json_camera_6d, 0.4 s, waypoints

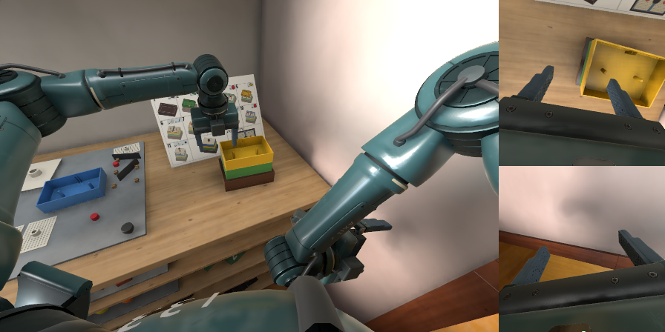R 249 171 400, 91 8 40, 24 -90 -37, 110. L -92 -64 561, -6 58 81, 96 -20 21, 85. Base. Camera 487, 0 -74 -67
{"right": {"position": [0.249, 0.171, 0.400], "rotation": [-0.332, -0.432, 0.838, 0.239, -0.899, -0.368], "gripper": 0.110}, "left": {"position": [-0.092, -0.064, 0.561], "rotation": [-0.280, -0.788, 0.548, 0.958, -0.196, 0.208], "gripper": 0.085}, "base": [0.000, 0.000, 0.000]}

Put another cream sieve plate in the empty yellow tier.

{"right": {"position": [0.249, 0.171, 0.400], "rotation": [-0.332, -0.432, 0.838, 0.240, -0.898, -0.368], "gripper": 0.110}, "left": {"position": [-0.186, -0.028, 0.541], "rotation": [-0.302, -0.756, 0.580, 0.952, -0.206, 0.227], "gripper": 0.032}, "base": [0.000, 0.000, 0.000]}
